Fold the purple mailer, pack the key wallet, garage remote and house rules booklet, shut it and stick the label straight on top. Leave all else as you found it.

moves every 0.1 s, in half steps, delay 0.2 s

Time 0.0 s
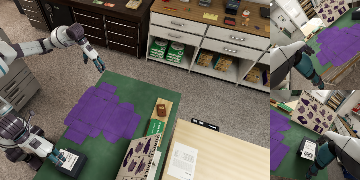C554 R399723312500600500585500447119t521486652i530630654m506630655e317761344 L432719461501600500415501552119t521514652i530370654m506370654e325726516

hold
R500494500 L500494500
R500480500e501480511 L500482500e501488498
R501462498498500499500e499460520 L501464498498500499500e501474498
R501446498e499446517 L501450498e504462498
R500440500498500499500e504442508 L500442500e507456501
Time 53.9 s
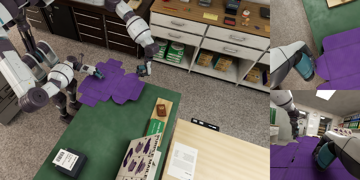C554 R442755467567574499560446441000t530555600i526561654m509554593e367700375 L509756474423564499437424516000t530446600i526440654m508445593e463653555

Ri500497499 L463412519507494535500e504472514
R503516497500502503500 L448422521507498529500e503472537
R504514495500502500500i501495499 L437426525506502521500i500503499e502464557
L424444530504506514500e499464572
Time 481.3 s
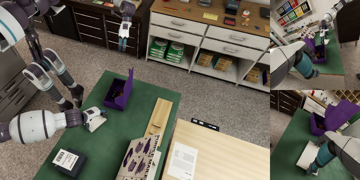C554 R440752373501600499565500576102t521496655i530618656m505621654e323668315 L480699490486598486492513599037t519474653i530416655m506416655e439635623

R452506520500476503500e493486496
R453506521502476504500
R455506522500478503500
R455506522500478503500
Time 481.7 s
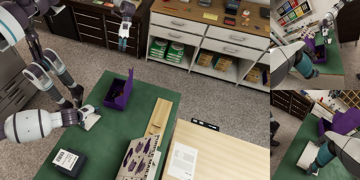C554 R431752377501600499552500585102t521496655i530617656m506620654e319665314 L480699490486598486492513599037t519474653i530416655m506416655e439636623

R455506525500478503500
R455506528500476503500
R462506526500478503500
R469506521500484503500m500502500
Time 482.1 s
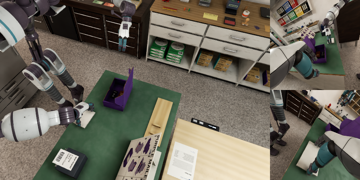C554 R422752381501600500538500592101t521497655i530617656m506619654e317663314 L480699490486598486492513599037t519474653i530416655m506416655e439636623

R481506513500490503500i500501500
Rt501501500
hold
R497504500t501502500i501499500
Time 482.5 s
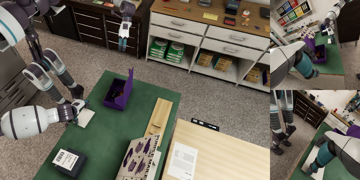C554 R416752385501600499527500596100t520497655i529618656m506619654e316663314 L480699490486598486492513599037t519474653i530416655m506416655e439636623

hold
R497498500500500500500t502503501m500496500
R499484502t501504501i500498500
R515480494500502500500
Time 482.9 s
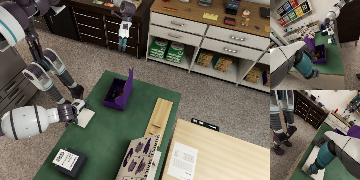C554 R416752385500600500527500596101t520497654i529618656m506619654e317663314 L480699490486598486492513599037t519474653i530416655m506416655e439636623

R547486482500504500500i500498500m500498500
R570498473500504500500t500501500
R577502471500506500500t500494498i500502499m500497500
R577500471500506500500t500497498i500499499m500495500e550526506
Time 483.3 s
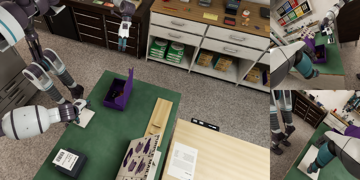C554 R422749383500600500528500596094t521501655i529616656m506615654e318664314 L480699490486598486492513599037t519474653i530416655m506416655e439636623

R577500471500506500500t500501498i500495499m500495500e553524506
R561504478t500507499i500492500m500496500
R529518491t500509500i500496500
R505518497498502499500t500504500i500497500
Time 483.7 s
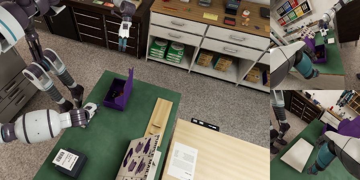C554 R436749378500600500531500595093t521499654i530614655m506611654e329670315 L481699489486598486492513599037t519474653i530416655m506416655e439636623

Rt500501500i501500500
Rt500503500i500497500m500498500
Rt500502500i500499500m500499500
Rt500502500i500498500m500499500
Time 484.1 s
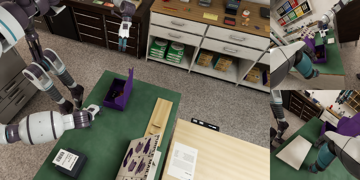C554 R440752376500600500533500595083t521506653i530609655m506609654e332672316 L481699489486598486492513599037t519474653i530416655m506416655e439636623

R499504502t500499500i500501500
R496510502t500501500 L500500500
R486514504
R478508507
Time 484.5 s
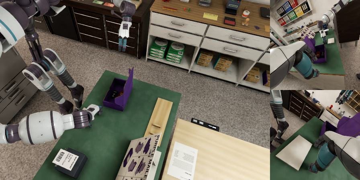C554 R439752376500600500533500594080t521507653i530608655m506608654e331672316 L481699490486598486492513599037t519474653i530416655m506416655e439636623

R471502509
R468502513m500501500
R468502513i500499500 L500500500
R470502511
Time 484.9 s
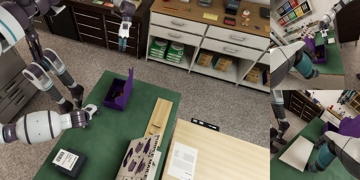C554 R435754378500600500533500594080t521508653i530609655m506608654e329672316 L480699490486598486492513599037t519474653i530416655m506416655e439636623

R468500510
R468500510
R473502511
R481500507
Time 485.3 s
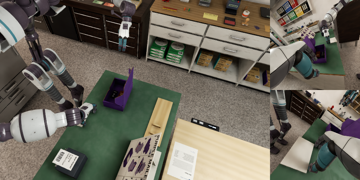C554 R428754380500600500533500594080t521508653i530608655m506609654e324669315 L480699490486598486492513599037t519474653i530416655m506416655e439636623

R488500505
R490502505
R492502504
hold
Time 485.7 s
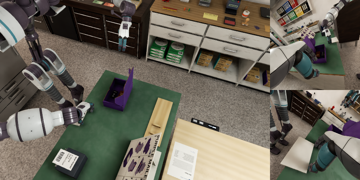C554 R425754382500600500533500594080t521508653i530608655m506609654e321667315 L480699490486598486492513599037t519474653i530416655m506416655e439636623

hold
hold
R496500502
R492500504m500500501
R489500504
